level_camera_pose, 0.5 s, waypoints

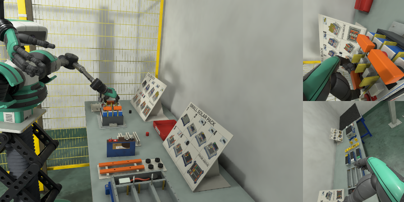R -320 131 749, 91 35 22, 6 41 -91, 96, tips 15 -12 123, 21 106 124, 4 106 125, -13 107 122, -28 104 102. L -250 571 1581, -17 78 60, -96 1 -29, 47, tips 10 -16 124, 23 -77 125, 6 -78 125, -10 -42 56, -22 -42 51. Base. Camera 700, 2 33 95, 100 -7 0
R420533437591535522506541409096t500500500i500500500m500500500r500500500l500500500 L437643645483578560404501471047t500500500i500500500m500500500r500500500l500500500 B500500500

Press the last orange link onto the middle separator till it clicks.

R420533438591536522506541409096 L437641646482578559404499472032t505471493i499514498m500515496l501500500
